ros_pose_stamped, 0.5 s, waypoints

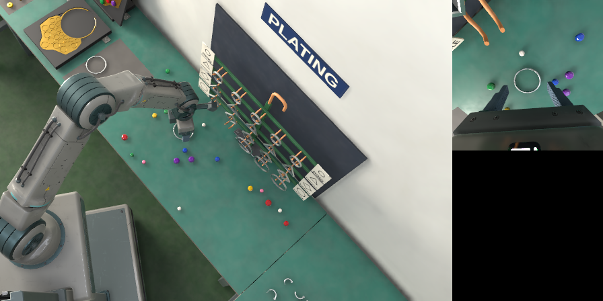R 345 -464 47, 0 -1 -100, -100 0 0, 82. Base. Camera -181 -359 1485, 28 -15 -95, -21 -97 9
pose: {position: {x: 0.3452, y: -0.4637, z: 0.0466}, orientation: {x: 0.706, y: -0.708, z: 0.000, w: 0.004}}
gripper: {position: 0.0819}
base: {forward: 0.0000, left: 0.0000, turn_left: 0.000}

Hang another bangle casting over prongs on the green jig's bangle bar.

pose: {position: {x: 0.3455, y: -0.4653, z: 0.0123}, orientation: {x: 0.706, y: -0.708, z: 0.001, w: 0.004}}
base: {forward: -0.0001, left: 0.0000, turn_left: 0.000}
